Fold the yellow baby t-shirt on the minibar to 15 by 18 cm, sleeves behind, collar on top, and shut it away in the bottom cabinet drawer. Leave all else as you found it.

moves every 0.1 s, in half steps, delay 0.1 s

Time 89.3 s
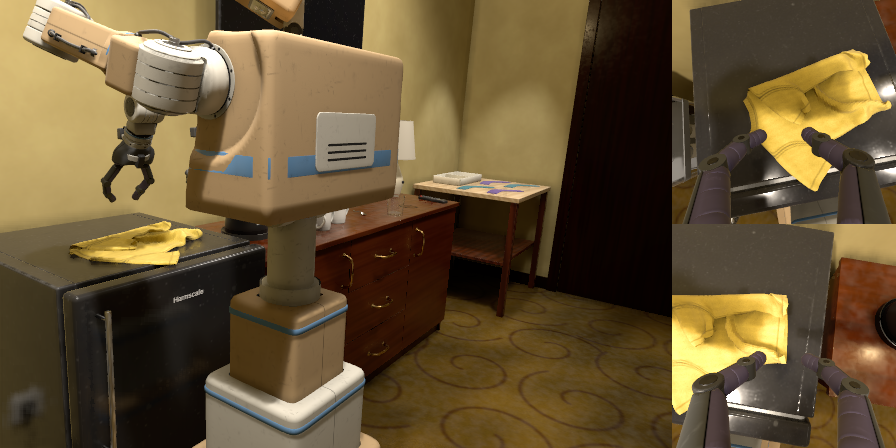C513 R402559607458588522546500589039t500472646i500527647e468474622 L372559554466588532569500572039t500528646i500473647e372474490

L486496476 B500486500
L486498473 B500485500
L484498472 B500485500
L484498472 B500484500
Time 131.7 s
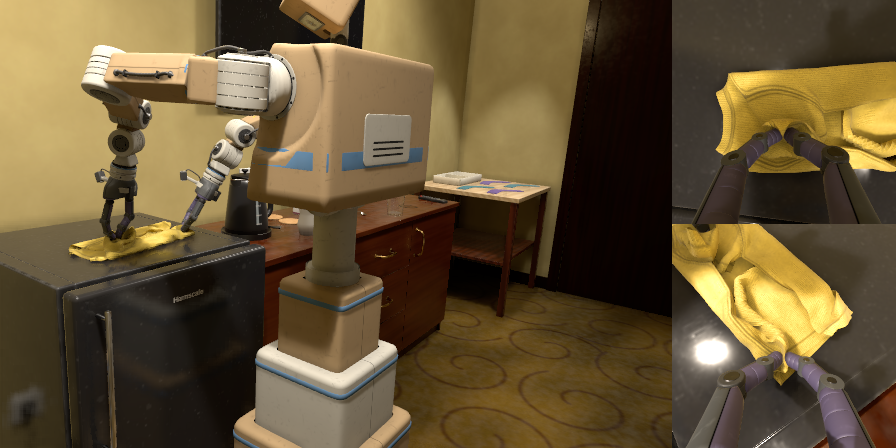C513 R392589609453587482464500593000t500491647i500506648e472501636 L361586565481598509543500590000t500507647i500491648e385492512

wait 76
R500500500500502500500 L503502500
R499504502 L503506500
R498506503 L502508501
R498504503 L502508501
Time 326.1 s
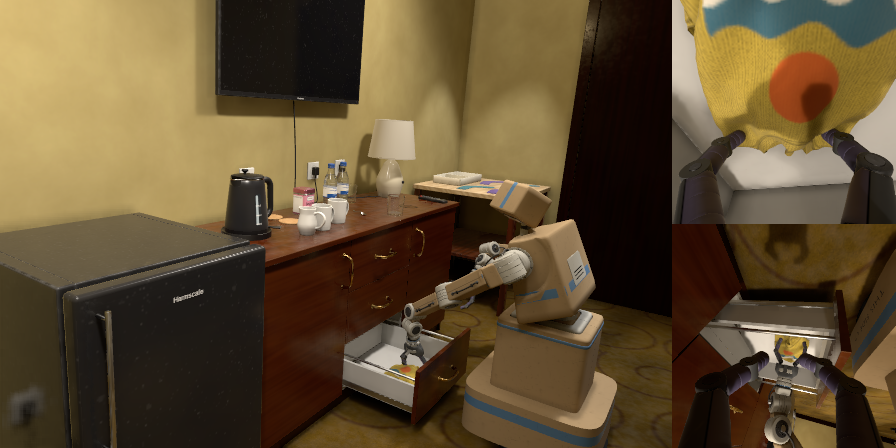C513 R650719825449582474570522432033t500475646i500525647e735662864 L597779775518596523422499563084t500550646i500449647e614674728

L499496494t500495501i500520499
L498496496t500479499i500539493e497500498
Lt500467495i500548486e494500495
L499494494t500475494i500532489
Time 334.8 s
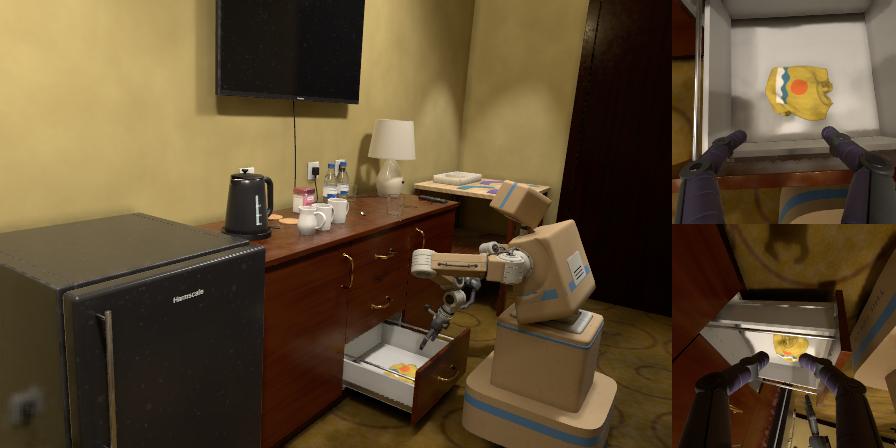C513 R650719824449582474570522432033t500475646i500525647e735662864 L600730740468592524559499581086t500551646i500449647e583635703

hold
hold
L502500501
hold
L500500500
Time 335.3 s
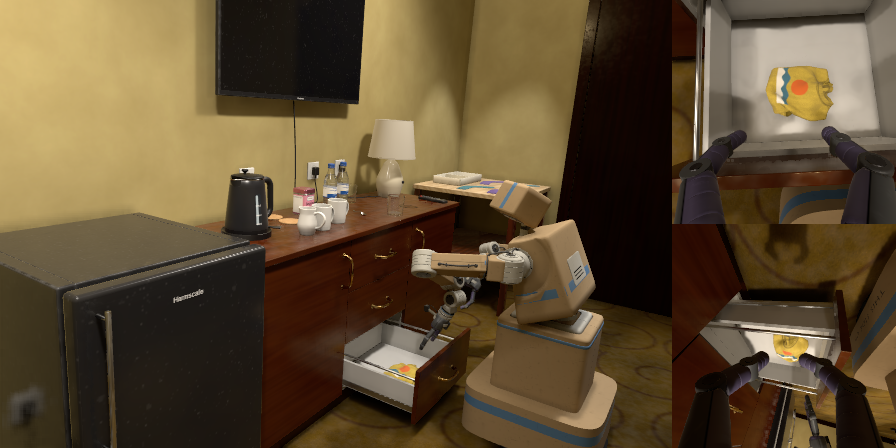C513 R650719824449582474570522432033t500475646i500525647e735662864 L600730740468591524559499581086t500551646i500449647e583636703

hold
hold
hold
L500498503500494497500t500493500i500505500
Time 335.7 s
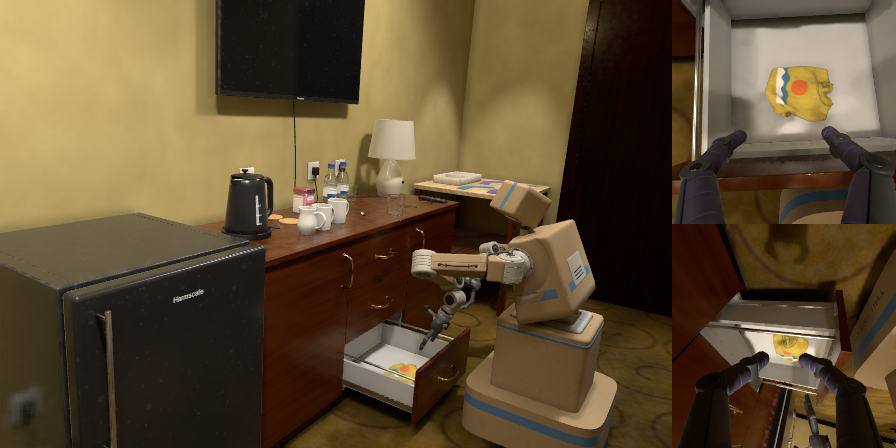C513 R650719824449582474570522432033t500475646i500525647e735662864 L600731740468591524558499581086t500551646i500449647e583636703

L497502508501486496500
L492506514501478493500t500495500i500505500
L489510514500472490500i500505500
L488512516500468490500i500505500
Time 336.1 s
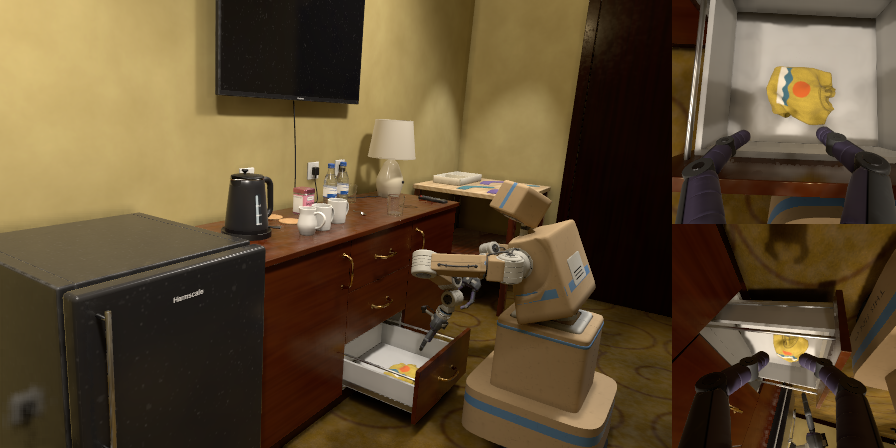C513 R650719824449582474570522432033t500475646i500525647e735662864 L599732743469593520548497588075t500545646i500454646e583636704

L489512517503466490500t500504500i500501500
L488512518503468490500t500494499i500513499
L486514517503468490500t500497500i500502500
L488516516502468488500t500496500
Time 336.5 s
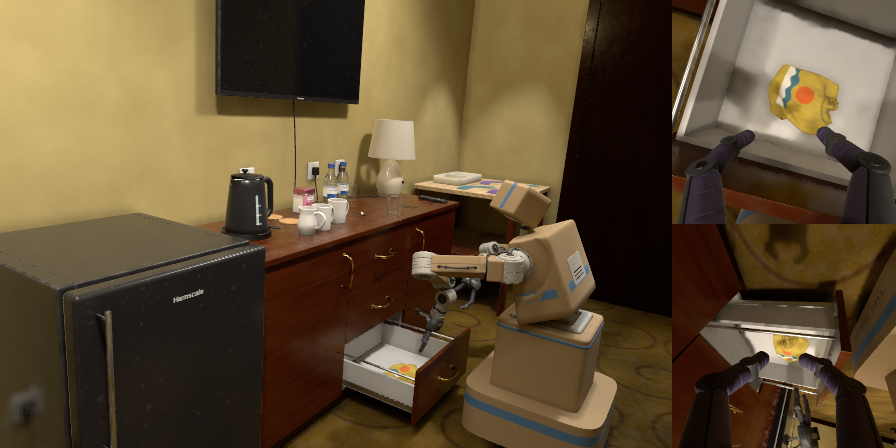C513 R650719824449582474570522432033t500475646i500525647e735662864 L596736746472595514525493597065t500544646i500462646e584638705

L488516516502468488500t500499500
L488516516502468491500
L489516517502468491500
L488518518503468490500
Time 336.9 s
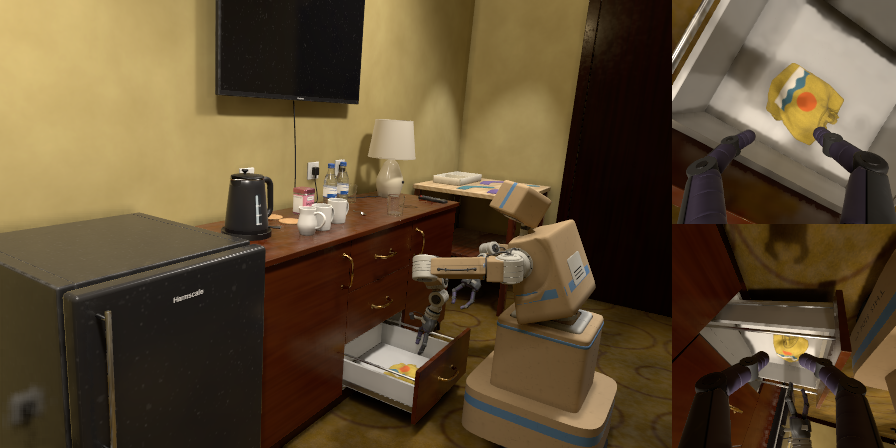C513 R650719824449582474570522432033t500475646i500525647e735662864 L593740750476597509501491600066t500542646i500459646e584641707

L486520517503468490500
L488518516503468490500
L488518516502468488500
L488520516502470488500
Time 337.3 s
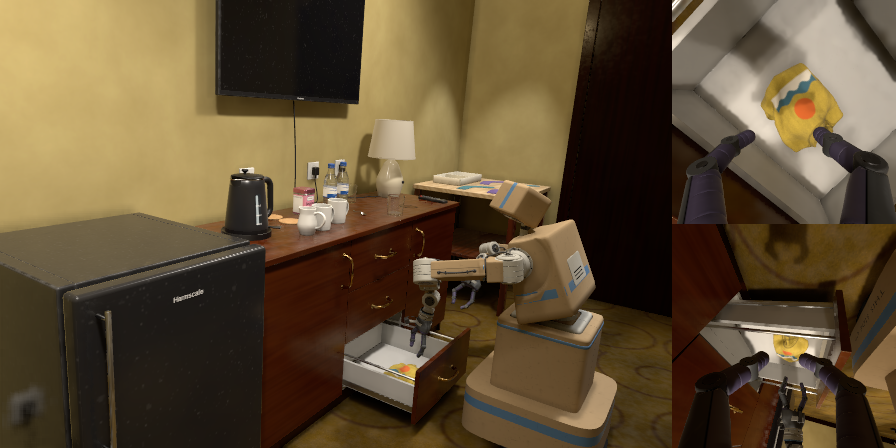C513 R650719824449582474570522432033t500475646i500525647e735662864 L590745753483598505476491597066t500541646i500459646e586645708

L486520517502468491500
L486522517502468491500
L485522519503468490500
L485524519503468490500
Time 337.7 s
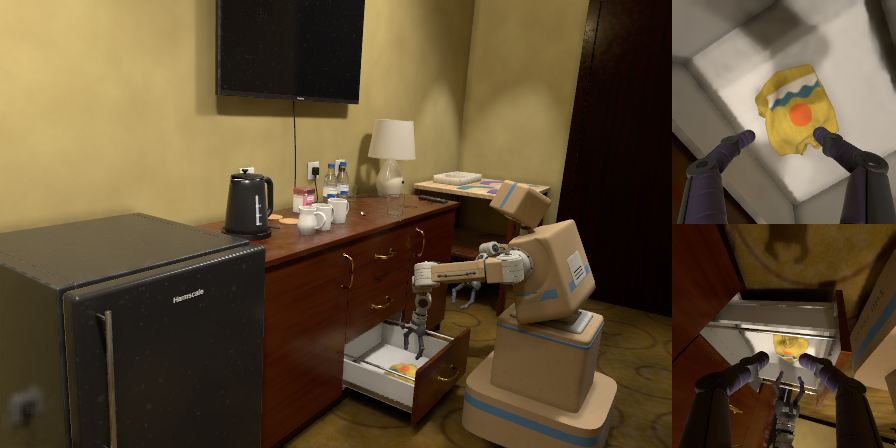C513 R650719824449582474570522432033t500475646i500525647e735662864 L587750757490599503454493588066t500541646i500459646e588649711

L484526520503468490500
L486526517503468490500
L489528514503468490500
L491532511502468491500
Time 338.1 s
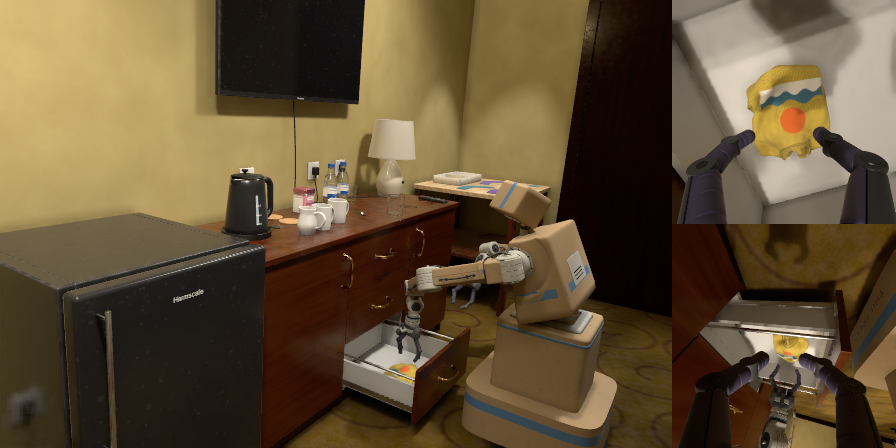C513 R650719824449582474570522432033t500475646i500525647e735662864 L584756761497600503433496574066t500541646i500459646e591654715

L494534508502470491500
L496538505502478494500
L499542502501488498500
L500548497500494500500
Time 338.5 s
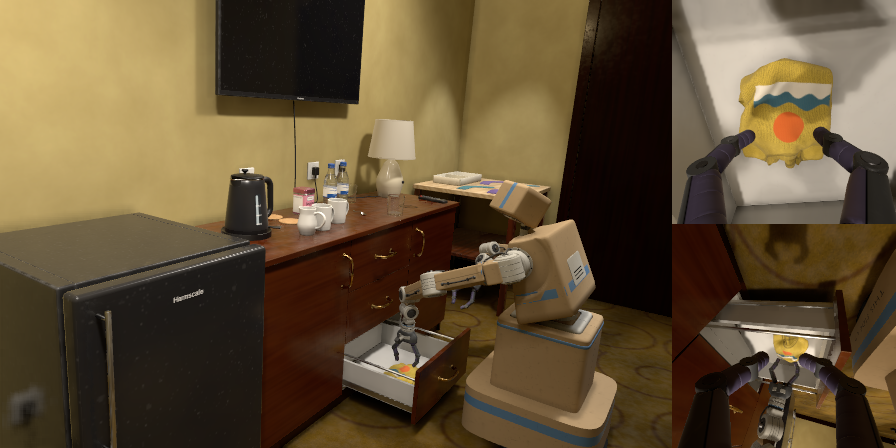C513 R650719824449582474570522432033t500475646i500525647e735662864 L583765763503600503420500561066t500541646i500459646e596660719

L500546497500496500500
L502538497
L503522500502500501500
L500508500
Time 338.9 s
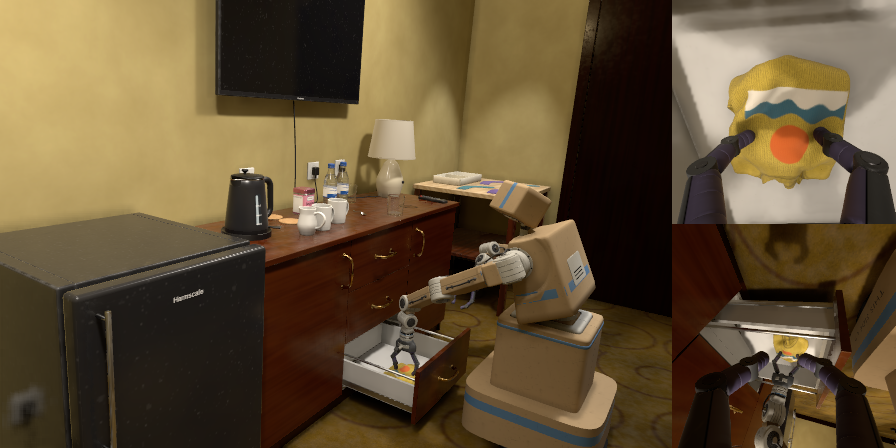C513 R650719824449582474570522432033t500475646i500525647e735662864 L583774763503600503419501559066t500541646i500459646e606668726

hold
hold
L504496495
hold
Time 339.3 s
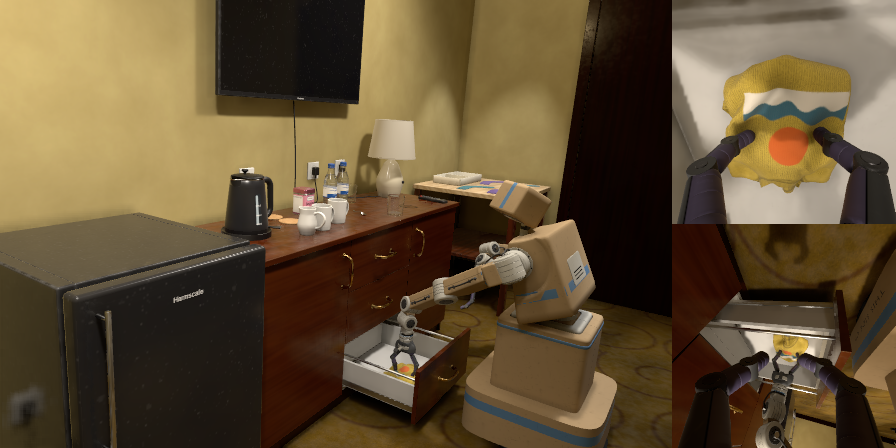C513 R650719824449582474570522432033t500475646i500525647e735662864 L582775763503600504419500559066t500541646i500459646e611670729

L504496495
L504498495
L504500495
L504500495
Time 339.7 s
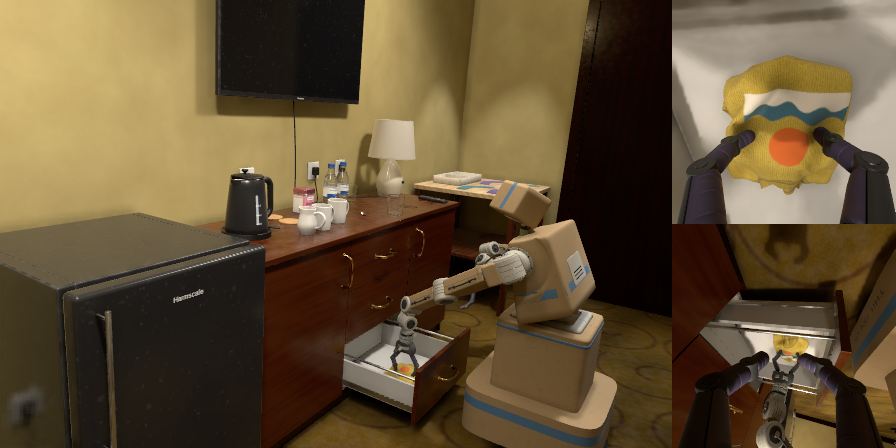C513 R650719825449582474570522432033t500475646i500525647e735662864 L583776763503600504419500559066t500541646i500459646e611670729

L502500497
L502500497
L504500495
L504500495
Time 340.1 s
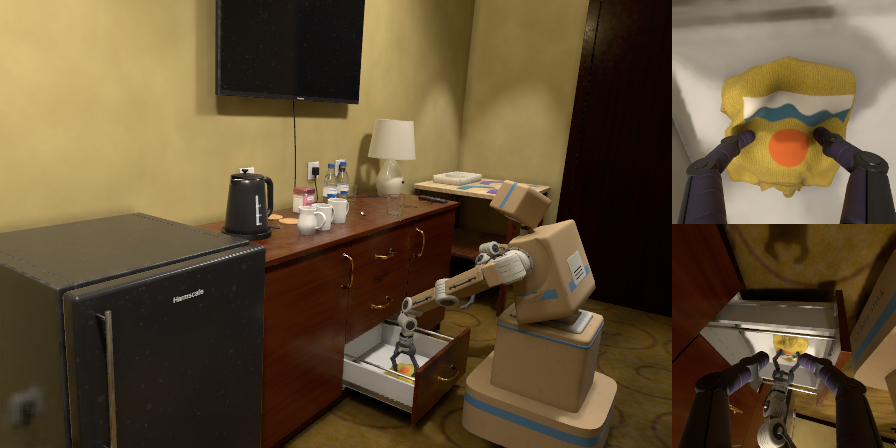C513 R650719825449582474570522432033t500475646i500525647e735662864 L583777763503600504419500559066t500541646i500459646e613671730

L504502495
L504502495
L504500495
L502494497
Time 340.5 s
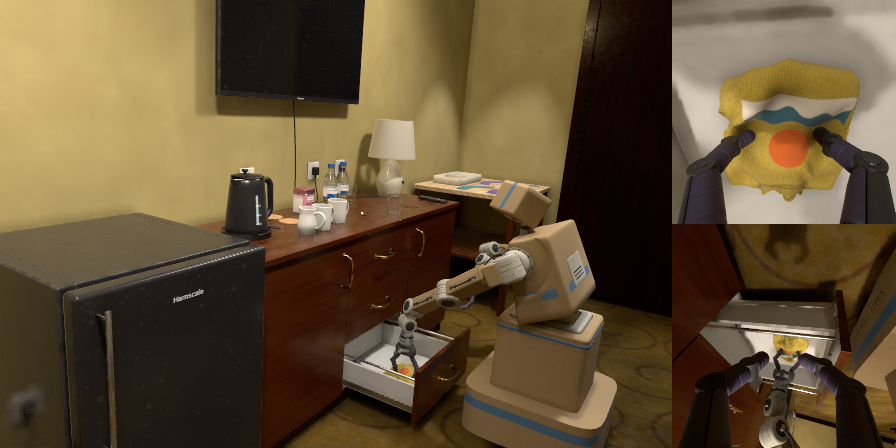C513 R650719825449582474570522432033t500475646i500525647e735662864 L583778763503600504419500559065t500541646i500459646e614672730

hold
hold
Lt500501500
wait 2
L502496491t500501501
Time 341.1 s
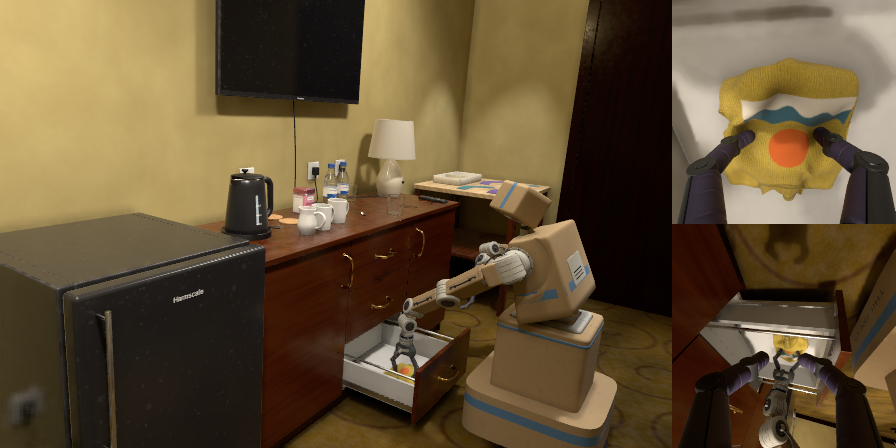C513 R650719824449582474570522432033t500475646i500525647e735662864 L583778763503600504419500559066t500541646i500459646e614672730

L504496485499498502500
L506498477496498505500e487500490
L507496472495500503500e479500481
L511498467493502502500e472504468
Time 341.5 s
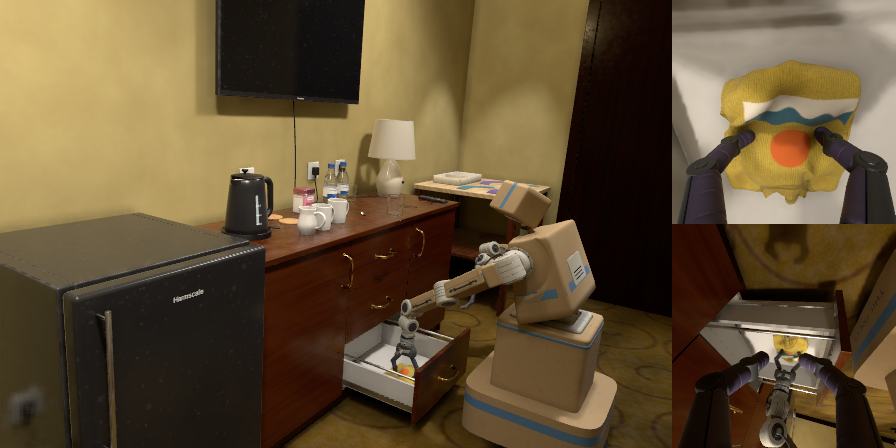C513 R650719824449582474570522432033t500475646i500525647e735662864 L583778760501600502418499558067t500543647i500459646e612672729

L506494469492502504500e471508459
L501492470493500505500t500499500i500499501e479510463
L501494470493500505500e485508470
L501496470493500505500t500498499
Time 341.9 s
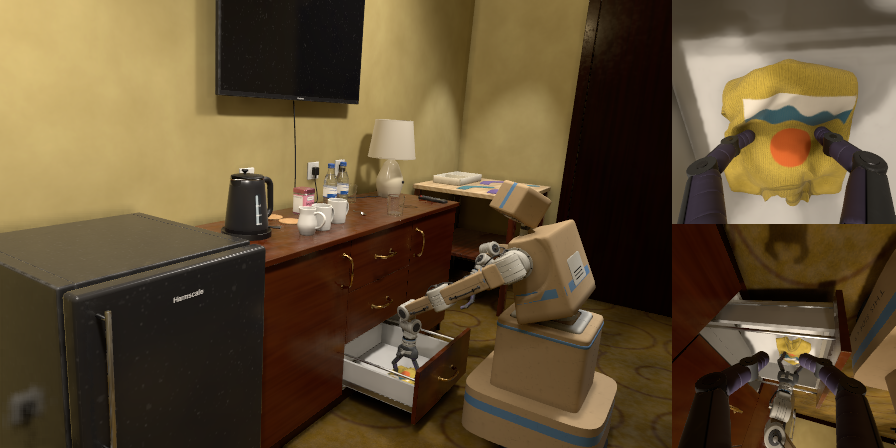C513 R650718825449582474570522432033t500475646i500525647e735662864 L583777755497600498419499558067t500543647i500459647e605673720

L502496471495500503500t500499499i500502500
L500496474492500504500t500495499i500509499
L498496473491500505500t500491499i500515498
L498496473489498507500i500511498
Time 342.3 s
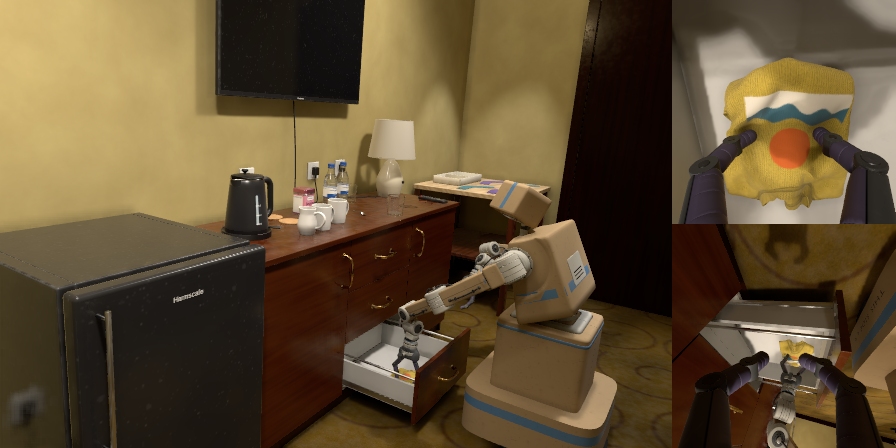C513 R650719824449582474570522432033t500475646i500525647e735662864 L583778749494599492419500559060t500540646i500463647e603674715

L498498473491500505500t500494500i500507499
L499498476492500507500t500496500
L497496475491500508500
L497496475489500507500
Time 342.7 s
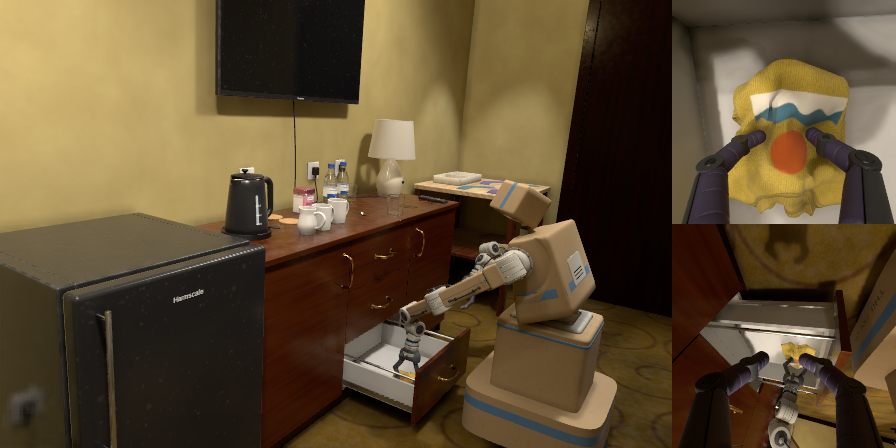C513 R650719824449582474570522432033t500475646i500525647e735662864 L582778744489598486419499558044t500532645i500472645e602674714

L497498475489500507500i500500501
L496498476489500507500
L496498476489500507500
L496498473489500507500
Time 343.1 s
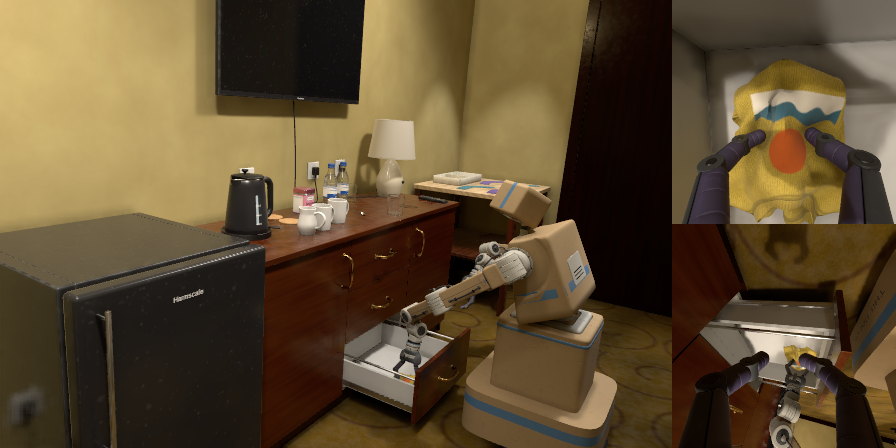C513 R650719824449582474570522432033t500475646i500525647e735662864 L580777739484596478419500558043t500532645i500472646e603675714

L496498476492500507500t500499501
L496498479493500505500
L497498485493500505500
hold
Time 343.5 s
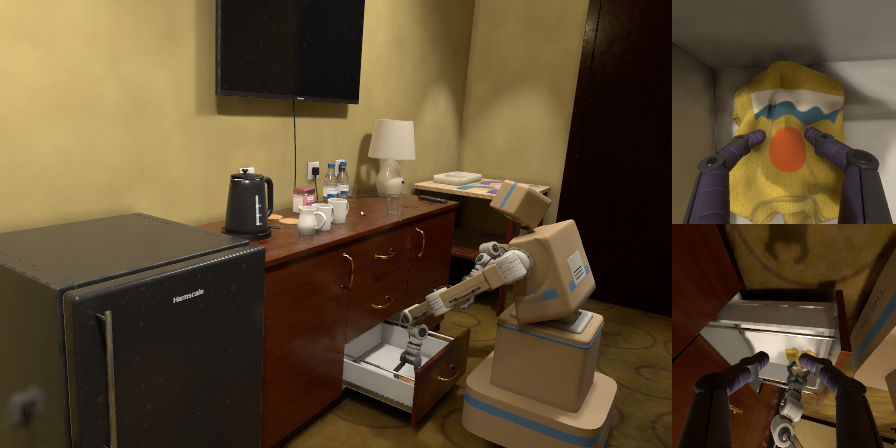C513 R650719824449582474570522432033t500475646i500525647e735662864 L579778734480594472419500558043t500531646i500472646e604676714

L501496496t500499500
hold
hold
hold
L501494498
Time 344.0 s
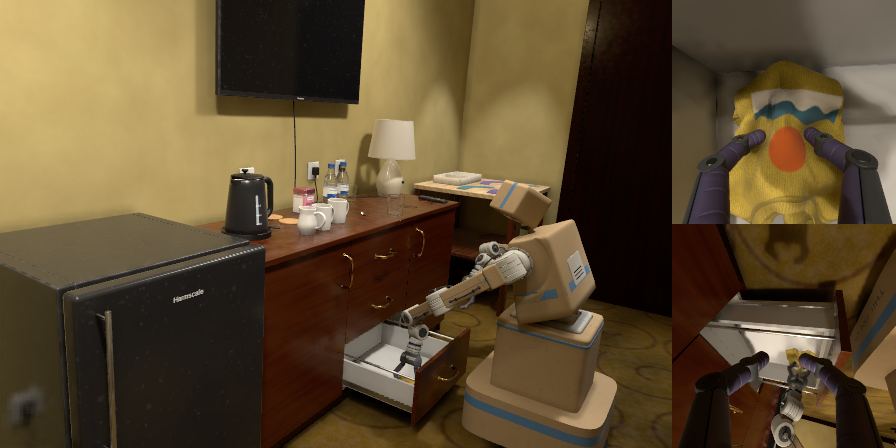C513 R650719824449582474570522432033t500475646i500525647e735662864 L579778734479593471419500558043t500531646i500472646e604676714

L501492498
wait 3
Lt500501500i500499500
Lt500505500i500494500
Lt500511500i500488500
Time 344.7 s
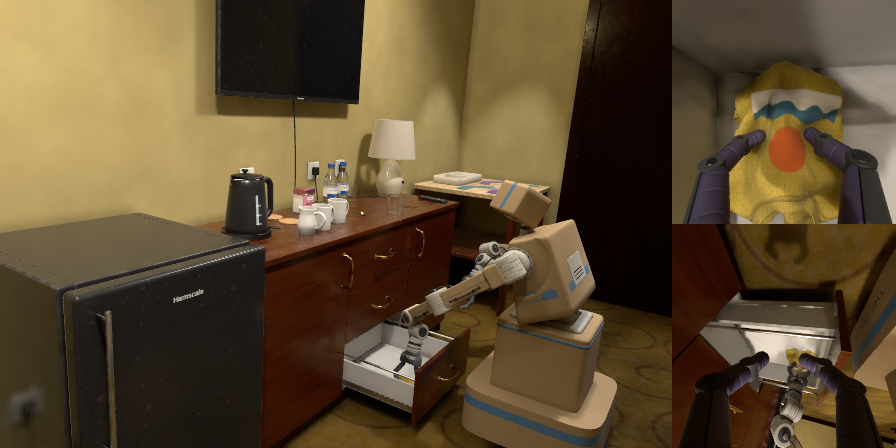C513 R650719824449582474570522432033t500475646i500525647e735662864 L579777734479593471419500558043t500531646i500472646e604675714

Lt500511500i500487500
Lt500509500
Lt500504500
hold
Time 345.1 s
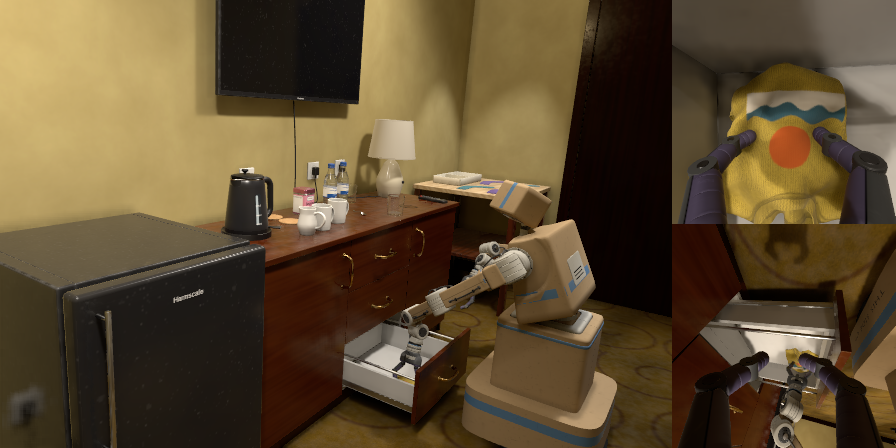C513 R650719824449582474570522432033t500475646i500525647e735662864 L579777734479593471419500558066t500542646i500460646e604675714

hold
L500496497
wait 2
L501498496
hold
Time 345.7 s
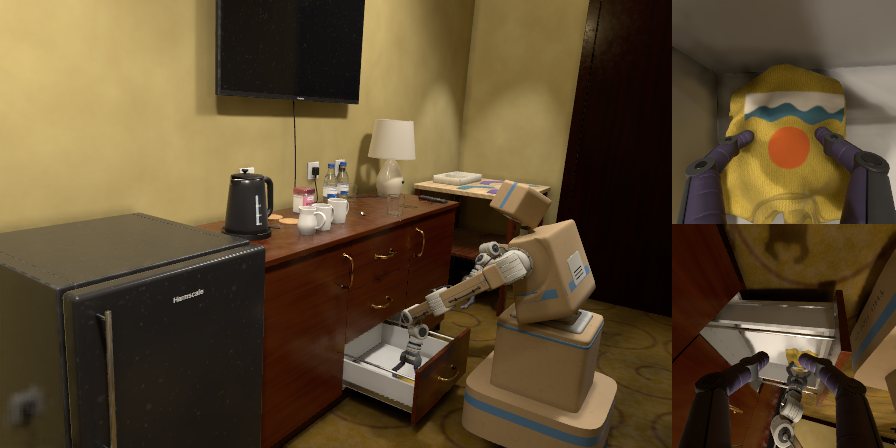C513 R650719824449582474570522432033t500475646i500525647e735662864 L579777733479593471419500558069t500543646i500458646e603675714

L500496497
L500496497
hold
L501498496
L500496497
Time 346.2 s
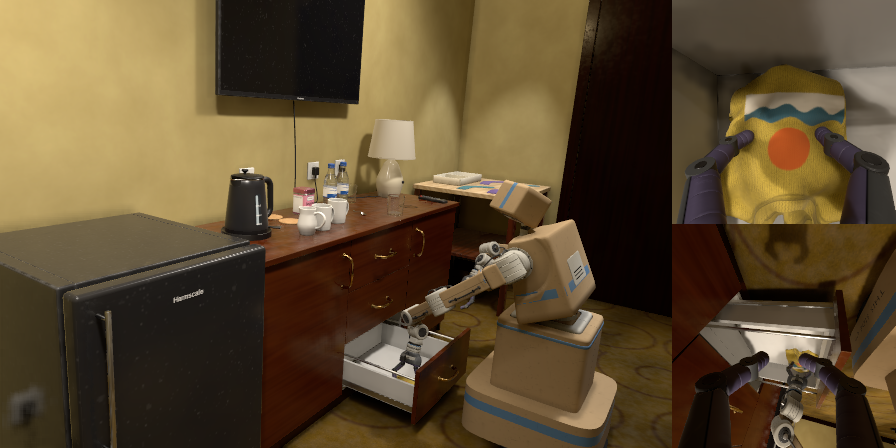C513 R650719824449582474570522432033t500475646i500525647e735662864 L579777733479593471419500558069t500543646i500458646e603675714

hold
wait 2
L500498497
L499498494499500502500
L499498492
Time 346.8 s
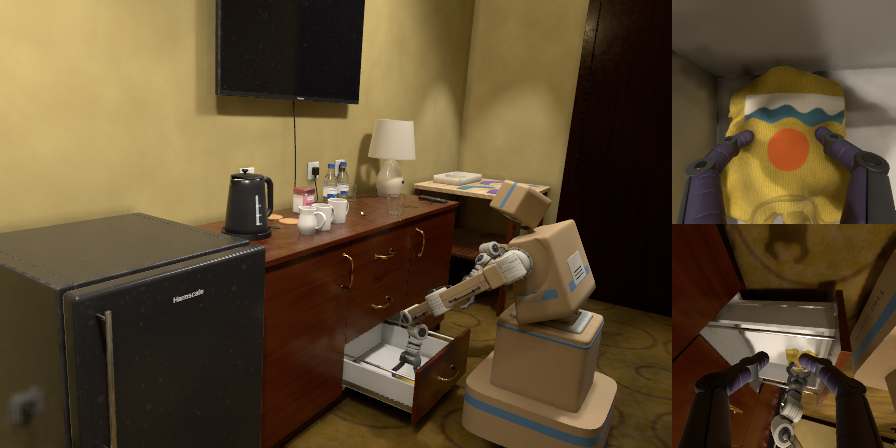C513 R650719824449582474570522432033t500475646i500525647e735662864 L578777733479593471419500558069t500543646i500458646e603675714

L499496492496500502500
L499496492
L498498493498500503500
L498498493498500503500
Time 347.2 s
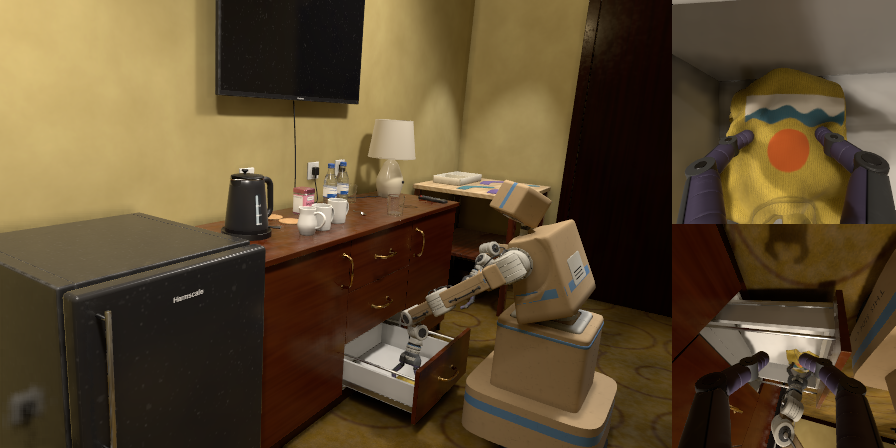C513 R650719824449582474570522432033t500475646i500525647e735662864 L578777731478592469419500558069t500543646i500458646e604676714

L499498492
L499496492497500500500
L499498492496500502500
L498498493498500503500
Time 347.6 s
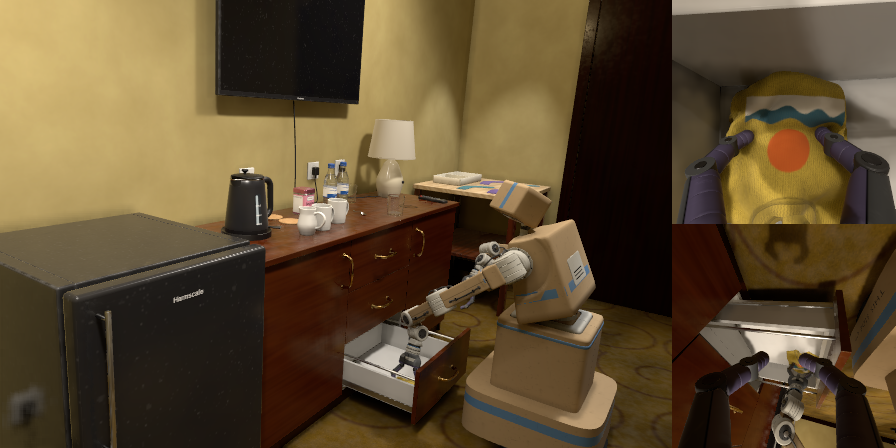C513 R650719824449582474570522432033t500475646i500525647e735662864 L577777730477591467419500558069t500543646i500458646e604676714

L499498492498500503500
L499496492
L498496493496500502500
L498496493
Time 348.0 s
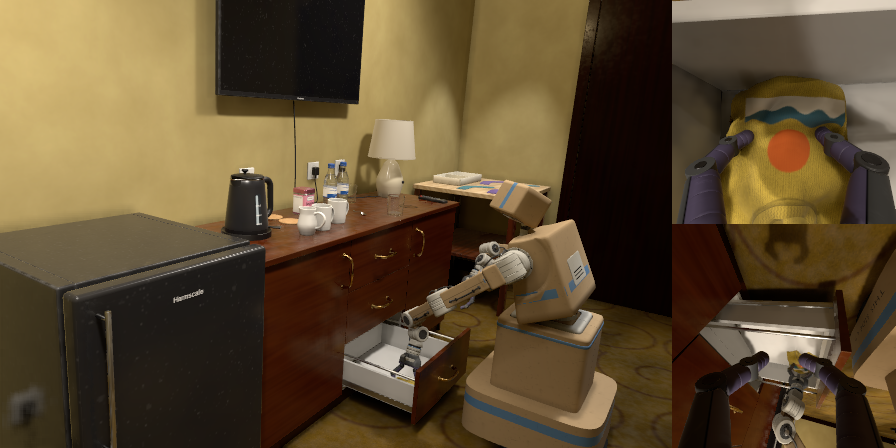C513 R650719824449582474570522432033t500475646i500525647e735662864 L577777728475590465419500558069t500544646i500458646e605676715

hold
hold
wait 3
L501498496
L501498493t500500499
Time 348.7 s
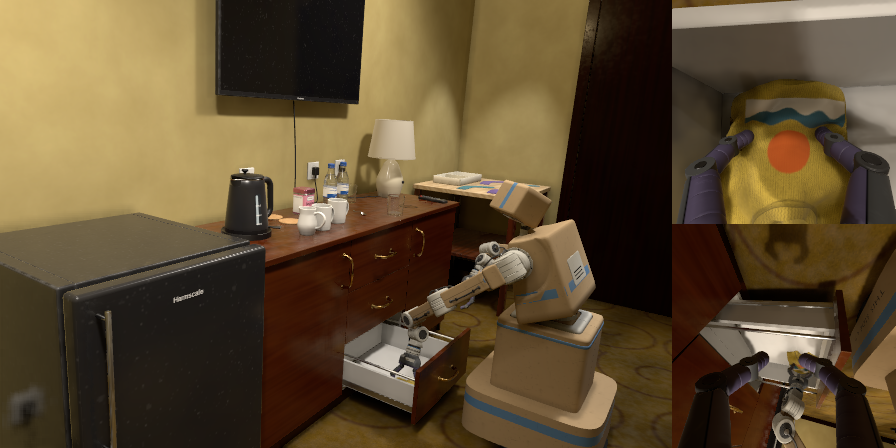C513 R650719824449582474570522432033t500475646i500525647e735662864 L576777728475590464419500558069t500544646i500458646e605676716

L501496493
L501496493
L501496493i500499500
L502498491
